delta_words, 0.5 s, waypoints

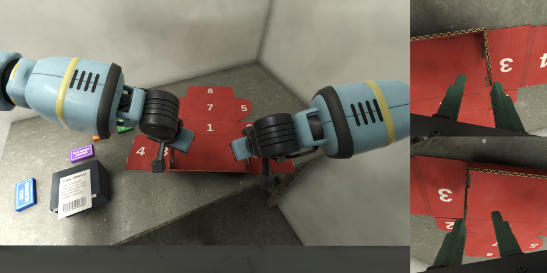R 115 447 304, -6 88 47, -95 9 -30, 35. L -86 448 312, -1 95 31, -93 -12 35, 34. Base. Head 0 52. Camera 545, 0 79 62, 100 0 0

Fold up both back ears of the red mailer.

R right 21 up 12 away 37 tipnear 17 cw 13 tipleft 1 open 22 L left 29 up 13 away 47 tipnear 11 ccw 13 tipright 2 open 25 B500500500 E500499
